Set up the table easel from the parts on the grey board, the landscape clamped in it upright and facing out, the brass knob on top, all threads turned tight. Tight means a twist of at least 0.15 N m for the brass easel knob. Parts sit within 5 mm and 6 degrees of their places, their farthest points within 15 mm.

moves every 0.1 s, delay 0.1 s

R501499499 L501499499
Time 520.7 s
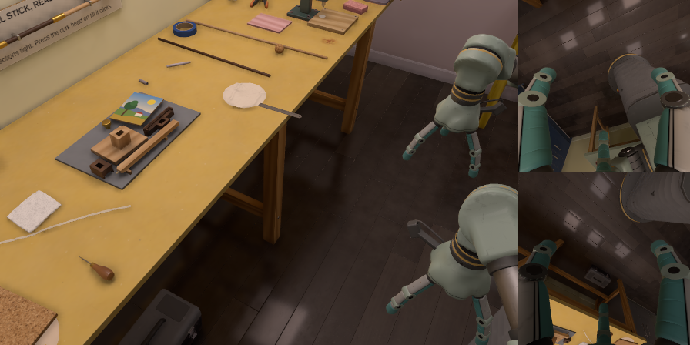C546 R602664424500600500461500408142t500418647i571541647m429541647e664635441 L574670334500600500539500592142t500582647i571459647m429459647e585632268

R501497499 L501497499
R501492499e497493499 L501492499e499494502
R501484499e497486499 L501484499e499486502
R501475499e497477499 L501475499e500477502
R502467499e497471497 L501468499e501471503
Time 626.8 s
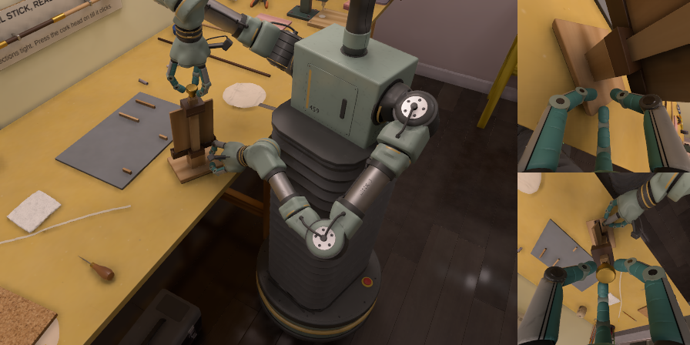C546 R454652472492599512485511402033t500479646i523513646m477512647e437612528 L463724481438557554457418538024t500520647i517490647m482490646e538708394

R502498500506425491500i499500500
R502498500506423491500t500497500 Li502496501
R502499500506423491500
R502499500506422490500
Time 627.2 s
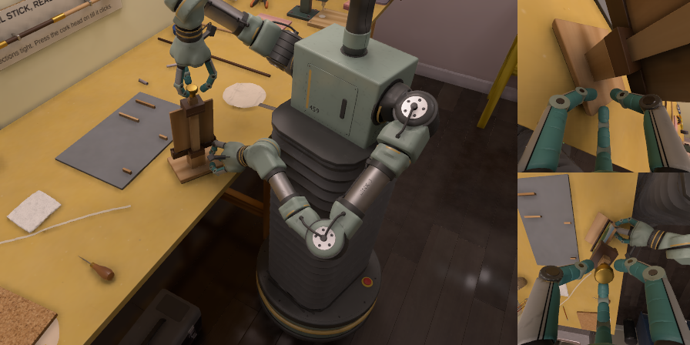C546 R454652472492599512560515421036t500475646i522513646m477513647e439609530 L463724481438557554457418538024t500520647i517490647m483490646e538708394

R502499500507422490500
R501499500507422490500
R501499500506422491500
R501499500506422491500t500499500
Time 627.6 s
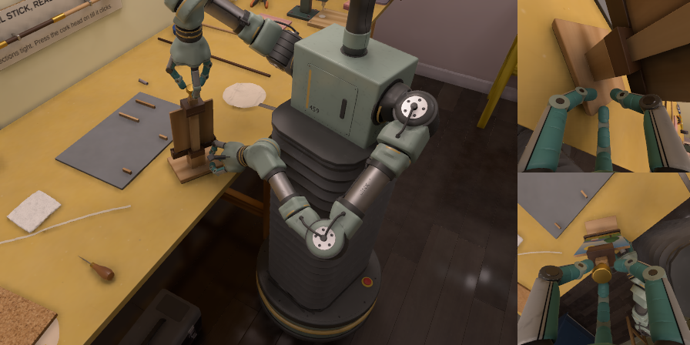C546 R454652472492599513599509492036t500474646i522513646m477513647e441606531 L463724481438557554457418538024t500520647i517490647m483490646e538708394

R502498500506422490500 Lm499496502
R502499500507422490500i501500500
R502499500507421490500
R501499500506421490500
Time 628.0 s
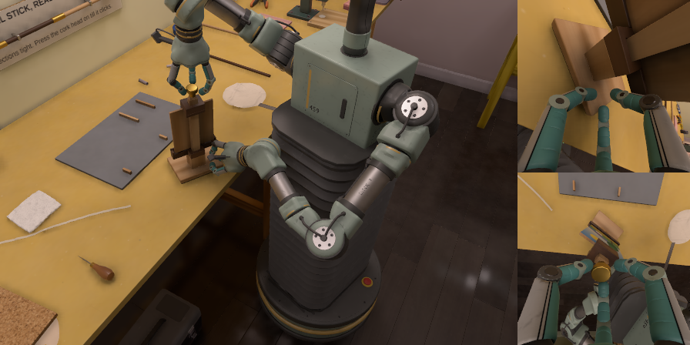C546 R454652472492599513573497568037t500473646i523513646m477513647e442604531 L463724481438557554457418538024t500520647i518490647m483490647e538708394

R501498500506422490500
R501498500506422490500 Lm499496501
R502499500506422491500
R502499500506422490500
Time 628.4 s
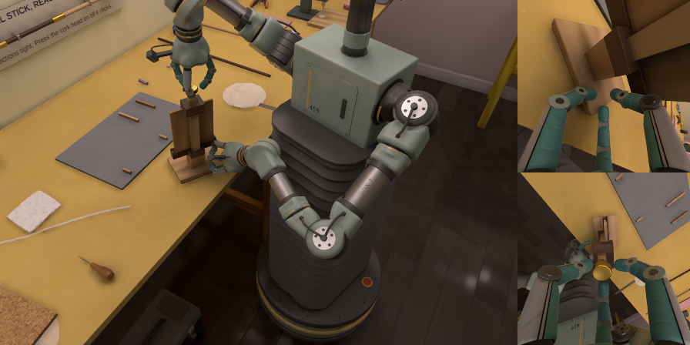C546 R454652472492599513498487599037t500473646i523513646m477513647e443603532 L463724481438557554457418538024t500520647i518490647m483490647e538708394

R502499500506422490500
R501499500507422490500
R501499500506422490500
R502499500506421490500 Lm498496501
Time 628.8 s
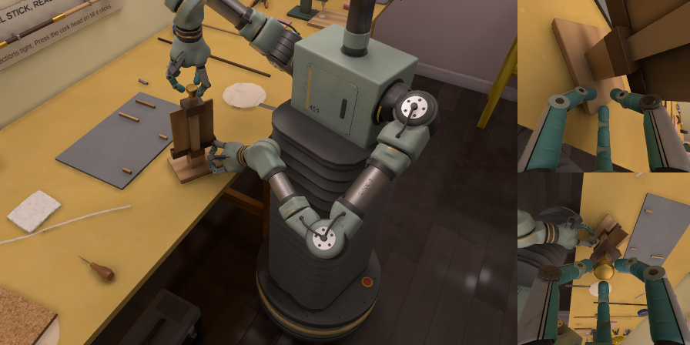C546 R454652472492599513425486564037t500473646i523513646m477513647e444601532 L463724481438557554457418538024t500520647i518490647m483490647e538708394

R502498500506421490500
R502498500506422491500 Li501496500
R501498500506422491500
R501499500507422491500
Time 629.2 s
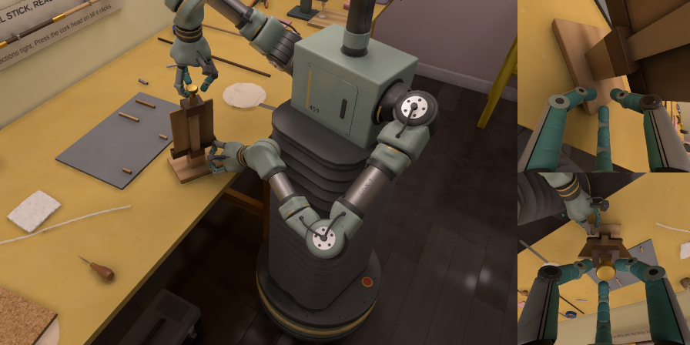C546 R454652472492599512401494487037t500473646i523513646m477513647e445600533 L463724481438557554457418538024t500520647i518490646m483490647e538708394

R502499500506425491500
R502499500505445493500
R502499500503467496500 Li500496501
hold
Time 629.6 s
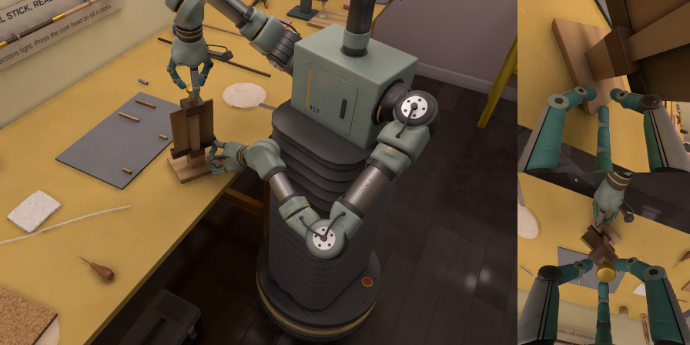C546 R454652472492599512435504424037t500473646i523513646m477513647e446600533 L463724481438557554457418538024t500520647i518490646m483490647e538708394

hold
Li500496502
hold
Rt500503500i497498500m504498500
R501499500500501500500t500504500i496498500m505498500 Li501496501
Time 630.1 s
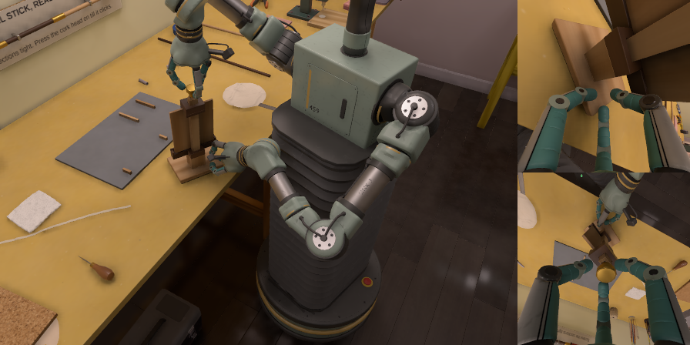C546 R454652471492599512441505419037t500473646i523513646m477513647e446600533 L463724481438557554457418538024t500520647i517490647m483490647e538708393

Ri496498500m505498500
R502499500500502500500t500504500i496498500m505497500
Rt500504501i500501500m500500499
R502499500500502500500t500504501i500501500
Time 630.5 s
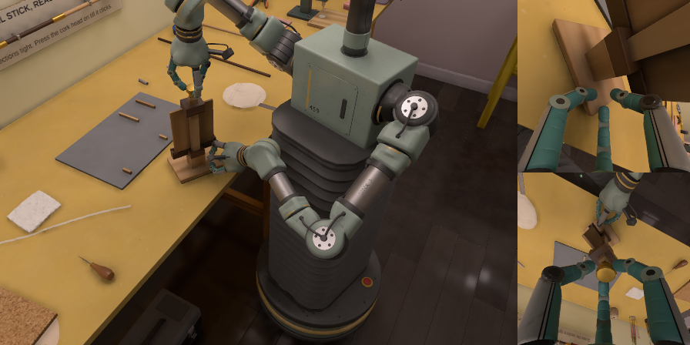C546 R454652471492599512440505420030t500478646i521512647m481511647e446600533 L463724481438557554457418538024t500520647i517490647m482490647e538708394

R502499500500504501500t500504500m500500499
R501499500499512502500t500506500
R501499500498523503500t500502499i498499499
R501499500496542505500t500504498i494496498m506497498
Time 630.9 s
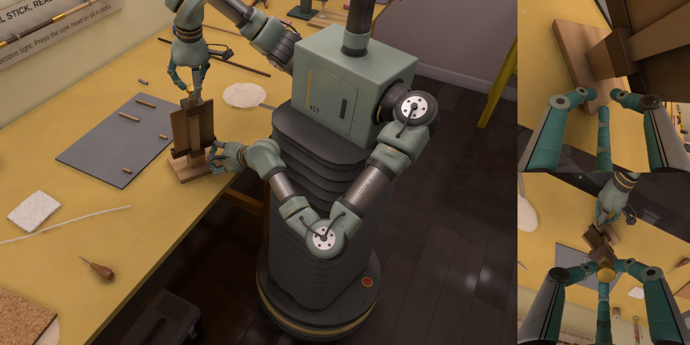C546 R454652471492599513437505423028t500482647i521512647m480512647e446600533 L463724481438557554457418538024t500520647i517490647m482490647e538708394

R501499500495558507500t500506496i489494495m510494495e499500499
R502499500494569509500t500505497i490496496m508495496
R502498500494575510500t500505498m507496497
R502498500494577510500i490497496 Li502496501m499496501
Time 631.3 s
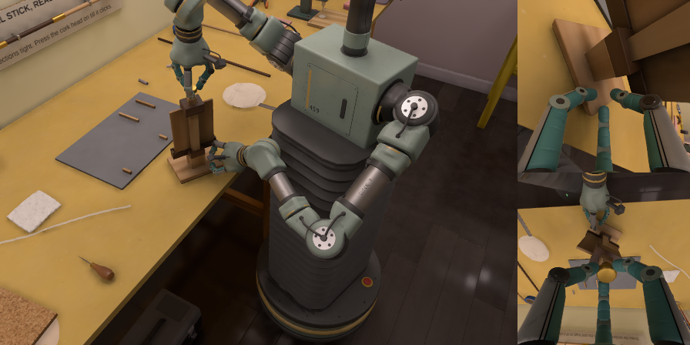C546 R454652471492599512407497464025t500483646i521511646m482511646e445600533 L463724481438557554457418538024t500520647i517490647m482490647e538708394

R502498500494578510500t500506498i488496496m508496497
R502498500493578510500t500507497i487496495m510495496
R502498500493578510500i487495495
R502498501493578510500m510494495
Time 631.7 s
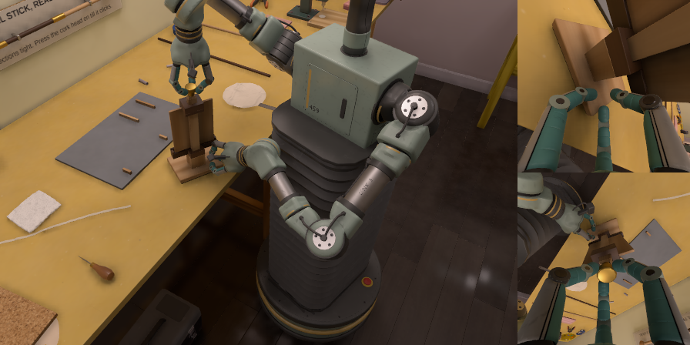C546 R454652471492599513411487544025t500484646i520511646m481511646e445601532 L463724481438557554457418538024t500520647i517490647m483490647e539708394

R502498501494579510500t500507497
R502498501494579510500 Li502496501
R502499500494579510500
R502499500494578510500
